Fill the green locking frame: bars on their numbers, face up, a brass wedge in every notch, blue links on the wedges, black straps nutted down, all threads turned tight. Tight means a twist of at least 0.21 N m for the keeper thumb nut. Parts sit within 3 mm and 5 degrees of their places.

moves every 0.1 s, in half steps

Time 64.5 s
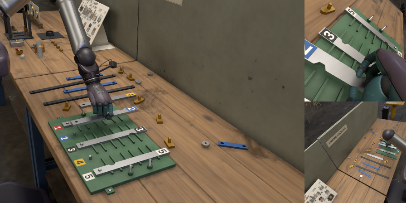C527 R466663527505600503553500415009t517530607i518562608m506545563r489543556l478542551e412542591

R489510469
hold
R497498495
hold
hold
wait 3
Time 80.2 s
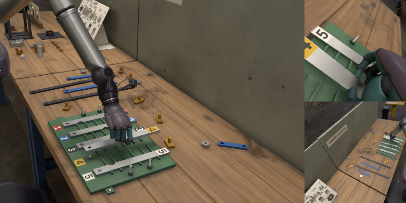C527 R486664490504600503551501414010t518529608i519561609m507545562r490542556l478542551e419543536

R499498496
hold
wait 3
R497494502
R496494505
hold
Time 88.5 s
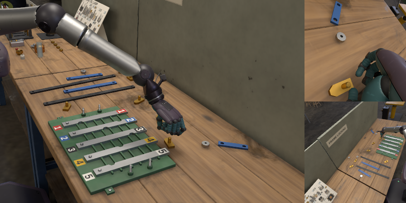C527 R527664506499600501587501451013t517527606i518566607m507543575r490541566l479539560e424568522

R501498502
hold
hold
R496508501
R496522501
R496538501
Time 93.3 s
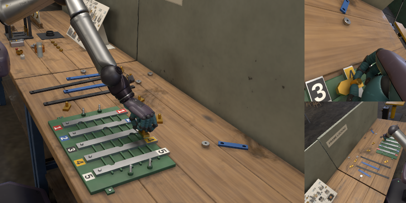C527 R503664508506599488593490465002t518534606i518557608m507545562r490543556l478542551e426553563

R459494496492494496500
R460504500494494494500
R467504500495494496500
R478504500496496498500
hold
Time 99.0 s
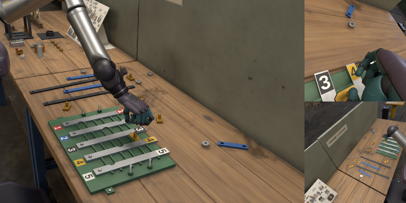C527 R499659512504600499595496469012t517528606i518567608m507543574r490540566l479539559e424550566

R551494603499516503500
R560498616499518503500e491540596
R563500621502518503500e489576625
R562502624501518504500
R557510616502518503500
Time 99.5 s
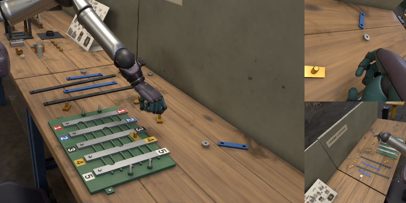C527 R512659536501600500591499458012t517528606i518567608m507543574r490540566l479539559e423559585

R549520600501516502500
R536524572501514502500
R525522548
R513514527
hold
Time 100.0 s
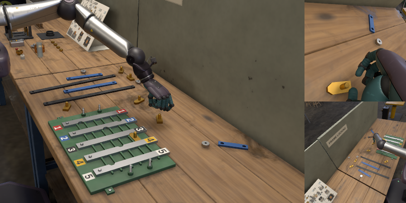C527 R518663549500600500587500451012t517528606i518567608m507543574r490540566l479539559e421575597

hold
hold
R499510498
R499524498
R499540498
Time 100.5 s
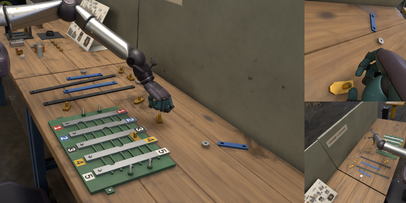C527 R519666549500600500587500451012t517528606i518567608m507543574r490540566l479539559e421577596

R500548500502502499500
R499544498
R499534498
R499518498499500498500
R497508499
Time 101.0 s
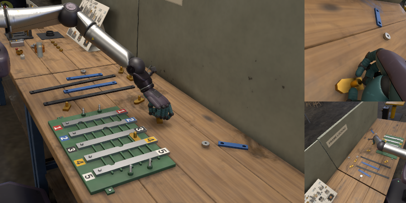C527 R519673549500600500587500450012t517528606i518567608m507543574r490540566l479539559e422582595

hold
Rt500505500i500495500
hold
Ri500495500
Ri501495500
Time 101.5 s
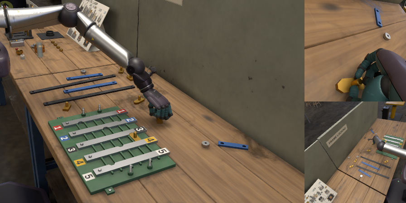C527 R519674550501600500587500451006t517532606i518562608m507543574r490540566l479539559e422582595

Rt500501500i501495500
Rt500496500i501495500
Rt500496500i500495500
Ri500497500
Rt500503499i500499499m500500499
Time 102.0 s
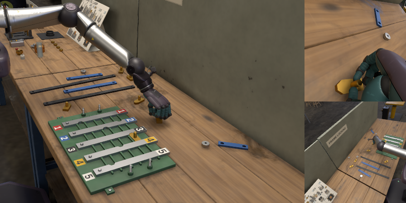C527 R519673549501600500587499451006t517529606i519555608m507543574r490540566l479539559e422582595

Rt501507498i501498498m500500497r500500497l500500498
Rt501508498i501497497
Ri501496498m500500497r500500497l501500497
Ri501495497m500500497r500500497
Rm500500497l501501498
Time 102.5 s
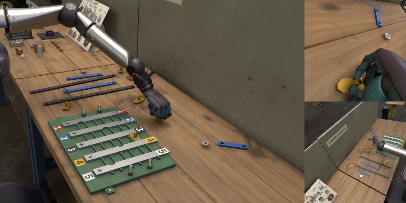C527 R519673550501600500587499451001t518534606i519556607m507543570r490540562l479540556e422582595

Rt500504498m500500497r500500497l500500498
Rm500500497r500500497l500500498
hold
Rm500500497r500501497l500501498
hold
R496494498
R495488496m500501498r500501499l500501498
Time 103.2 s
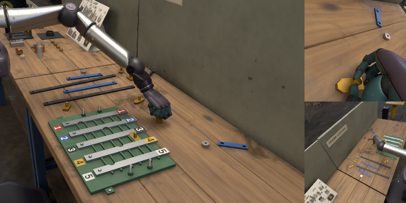C527 R519673550501600500587499451001t518534606i519556608m507543565r490541557l478541553e422582595

R482472488500496500500e496472505
R465450475497490499500e492434503
R445440460494484499500m500501499r499501499e491396489
R429446451492482498500e493370464
R422458446492480498500e498358427
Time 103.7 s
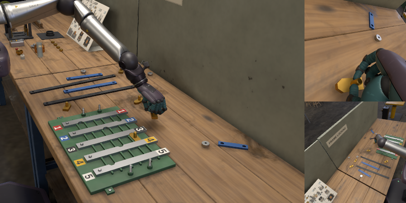C527 R511665544501600497590498457002t518534606i519556608m507545563r490542556l478542551e421567594

R426472448492480498500e498364398
R433482456493482500500e497398411
R441494462492484503500e494454466
R446498469494486502500e493502522
R451500470493486500500e492526550
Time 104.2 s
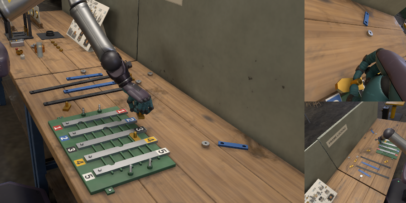C527 R498662535502600493595496468002t518534606i519556608m507545563r490542556l478542551e420549582

R450498468494488499500e492532550
R433498453493482497500e494540552
R406498433491476497500e497552547
R392498423488472493500e502558537
R395498423488472493500e510554515
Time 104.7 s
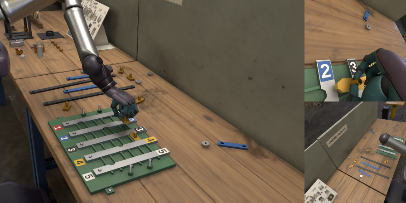C527 R483662524505599487598493482002t518534606i519556608m507545563r490542556l478542551e419558593

R414506439491476494500e516550499
R437512455493482497500e516540492
R464512474496490498500e512528492
R482508488e506512494
hold
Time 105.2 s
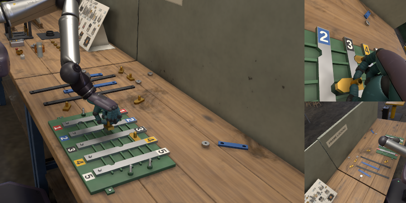C527 R471664516510598483599489494002t518534606i519556608m507545563r490542556l478542551e421566592

hold
hold
R497504499501498497500
R499508498501494494500
R497514499500494493500
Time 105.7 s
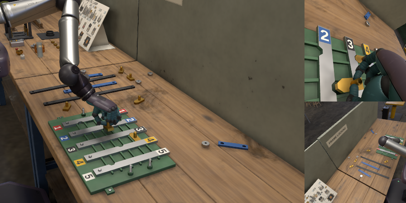C527 R471665515512598484599487496002t518534606i519556608m507545563r490542556l478542551e422567592

R497516499
R495512503
R494506506
R494504506501500502500
R497504502504500502500
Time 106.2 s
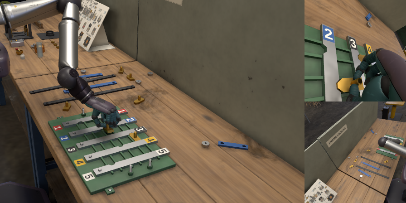C527 R470667516513598484599486497002t518534606i519557608m507545563r490542556l478542551e422570592

R500506500508500504500
R501508497512500507500
R499510496517500511500
R501510494519500511500
R501508494519500511500
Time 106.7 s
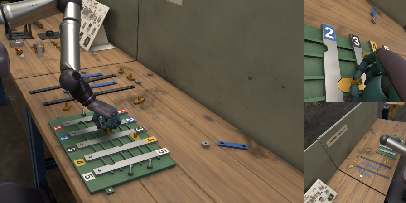C527 R470669516507600494600492496002t518534606i519557608m507545563r490542556l478542551e424568586

R501506494515500509500
R499502496511500505500
hold
R499498498
hold
hold
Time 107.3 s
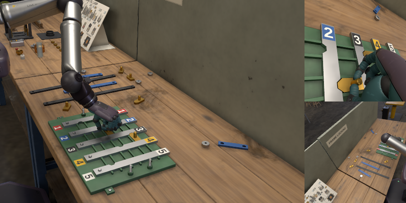C527 R471670516504600500600496496002t518534606i519557608m507545563r490542556l478542551e426566581

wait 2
Rt500502499i500497498
Rt500500499i500499500
Rt500498500i500502500
Rt500495502i500504500
Rt500493502i499509500m500499503r500499502l500499501
Rt500494501m500499507r501497503l501497503
R497500499t500498499i499505500m500498507r500499506l501498505
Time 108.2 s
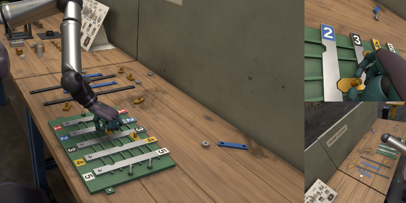C527 R471670515504600500600496496012t518527608i518565608m507544566r490541558l478540552e426566581

Rm500499507r500499504l501499503
Rm499500505r500500504l500500502
Rl500500502
Rt499501500r500500502
Rm500500501r500500502
Rr500500502l500500502
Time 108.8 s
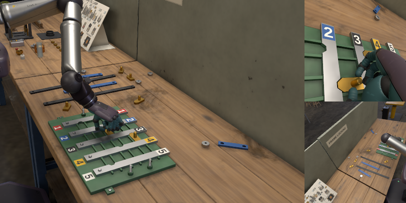C527 R471670515504600500600496496012t517528607i518566608m506543574r490540564l478539557e426566581

Rr500500502
R498496501
R498488501l501500501
R498474501
R499454503
R502440506500502500500t500499500i499501500
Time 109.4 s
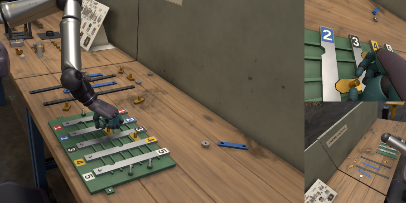C527 R471668516504600500600496496011t517528607i518566608m506543574r490540566l479539559e425564582

R506444524501504502500
R514460546501508502500
R524478577501514502500
R534490602498520501500
R541496624498522501500
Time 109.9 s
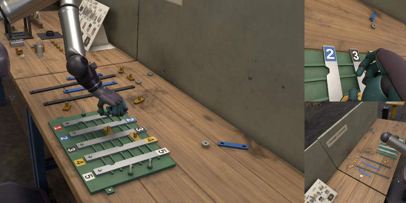C527 R474659526503600500599497489013t517528607i517567608m506543574r490540566l479539559e419555590

R544498636499524503500
R546498642501526502500
R546498640501526502500
R539498618500522500500
R531498595498516501500
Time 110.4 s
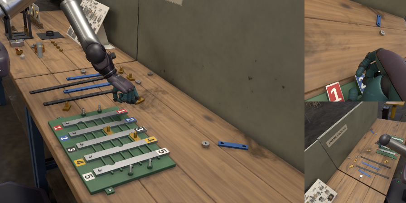C527 R484659555502600500596498471013t517528607i517567608m506543574r490540566l479539559e408547602

R522500574498514501500
R522500567500512500500e521436405
R529498581502514499500e534442373
R541494602502518499500e539466384
R540500615501520502500e535504429
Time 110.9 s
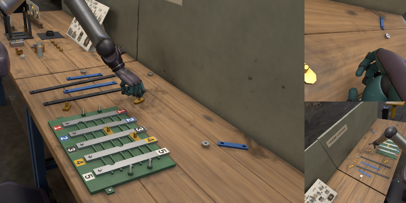C527 R491659571502600500592498461013t517528607i517567608m506543574r490540566l479539559e411537584

R533514612501520504500
R524524592502516503500
R517524566501512502500
R510516537
hold
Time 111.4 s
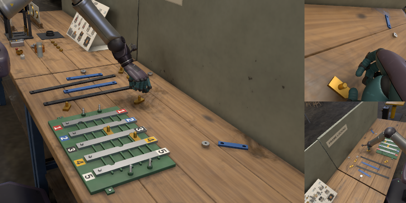C527 R496663589500600500587500451013t517528607i517567608m506543574r490540566l479539559e416544583

R501502504
hold
hold
R499512498
R499524498
R497542499
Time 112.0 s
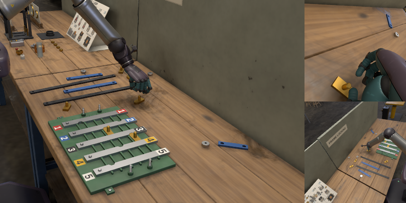C527 R497665590500600500587500451013t517528607i517567608m506543574r490540566l479539559e417545584

R497548499
R497546499
R499532498
R499518498
hold
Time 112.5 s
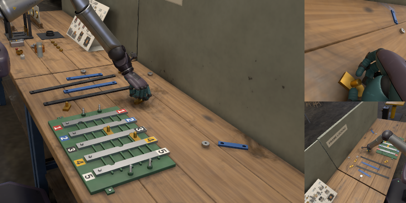C527 R497673590500600500587500451013t517528607i517567608m506543574r490540566l479539559e419551586

hold
Rt501505500i501495500
hold
Ri501495500
Rt500502500i500495500
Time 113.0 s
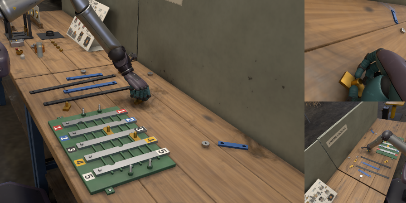C527 R497674590500600500587500451006t518532607i518563608m506543574r490540566l479539559e419552586

Ri500495500
Rt499501500i500495500
Rt500503500i501495500
Rt500499500i501495500
Rt500500499i500498499
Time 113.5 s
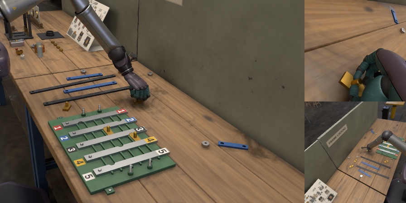C527 R497673590500600500587500451002t517533607i519557609m506543574r490540566l479539559e419552586

Rt500503497i500497497m500500498r500501498l500500499
Rt501506497i501496497m500500497r500500497l500500497
Ri501496497m500500497
Rt501505498i501494497m500500497r500500497
Rt500505498m500500497r500500497l501501498
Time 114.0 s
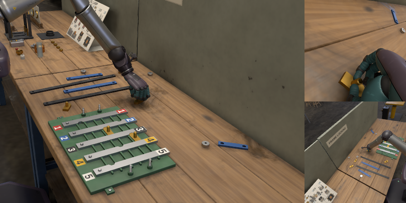C527 R497674590500600500587500451001t518534606i519557608m506543571r490540563l479539556e419552586

Rm500500497l501501498
Rm500500497r500500497l501501498
Rm500500497l500500498
R499496498
R498490497m500500497r500501498l500500498
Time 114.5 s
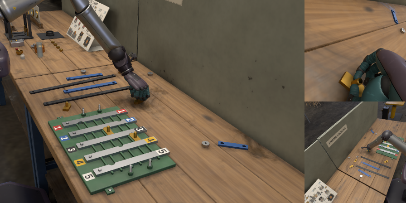C527 R497674590500600500587500451001t518534606i518557608m506544566r490540559l479540553e419552586

R494476487502494499500
R488456474503484498500e483456492
R486448464503476498500m500501498r499501499l500501499
R482454462503474498500
R482466462503474498500
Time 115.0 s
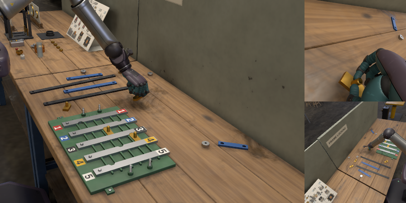C527 R495666586501600501592499461001t518534606i518557608m506544563r490541557l479541552e416544585

R481480460503474498500m500501500r500501499l500501499e469486544
R481482460504474499500
R474486453506470501500e447554635
R474484445506464498500e459570623
R475484440507458496500e482568579
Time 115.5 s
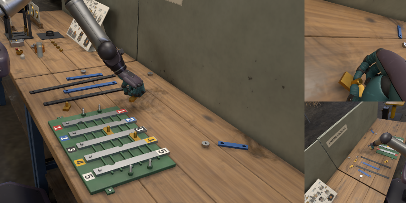C527 R490664577500600505598501480002t518534606i518557608m506545563r490542556l478542551e408548602

R478484433508452495500
R468492411509438496500
R456498390513426498500
R453498380514418500500
R452500383516420502500
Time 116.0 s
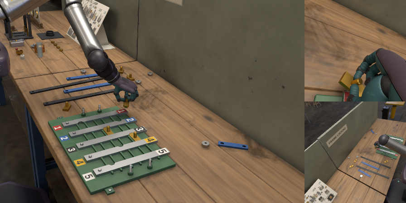C527 R483662559499599511597498525002t518534606i518557608m506545563r490542556l478542551e416555595

R459500400512430504500e566536385
R463504419509444503500e550538405
R473508441508460504500
R479512461507474503500
R489510479504486502500
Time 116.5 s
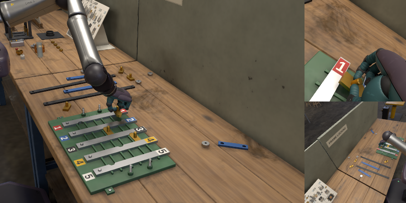C527 R476663543491598516580497560002t518534606i518557608m506545563r490542556l478542551e426562577

hold
hold
hold
R498502501501502494500
R498504501501502490500
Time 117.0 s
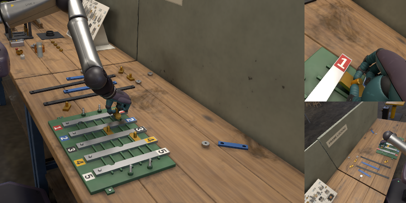C527 R476665542492598517579496562002t518534606i518557608m506545563r490542556l478542551e427563575

R498510501502504489500
R497512499502502492500
R501512497501502494500
R501508494
R501504494498500497500
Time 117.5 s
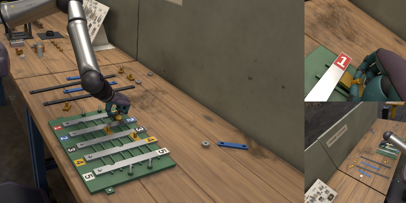C527 R476667542497598518579492560002t518534606i518557608m506545563r490542556l478542551e427564574

R499504496496500498500
R497506499492500496500
R497508502488500493500
R495510503485500491500
R496508505481500489500
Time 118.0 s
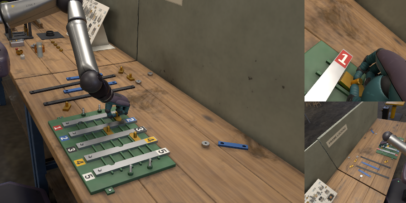C527 R476669542501599511579493561002t518534606i518557608m506545563r490542556l478542551e427564576

R494508506481500489500e487500542
R496506505483500489500e489504538
R495504503488500493500
hold
hold
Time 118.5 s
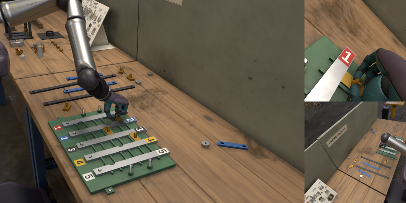C527 R476670542506600501579494562002t518534606i518557608m506545563r490542556l478542551e425564583

hold
Rt501503499i501495497r500501500
Rt500501500i500498499
Rt500499500i500501500r500499500
Rt500496501i500503500r500499500
Rt500494501i499505500
Rt500492501i499509499m500499505r500499504l500498504
Rt500497500i499507500m500498507l500499503
Rt500500499i500504500m500498507r500499508l501498506
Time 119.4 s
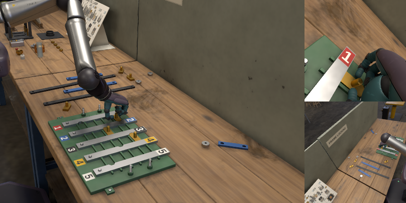C527 R476670542506600501579494562014t518526607i517565608m506544567r490541559l478540553e425564583

Rm500500506l501499503
Rm500500505
Rr500500502l500500502
hold
Rr500500501
Rl500500502
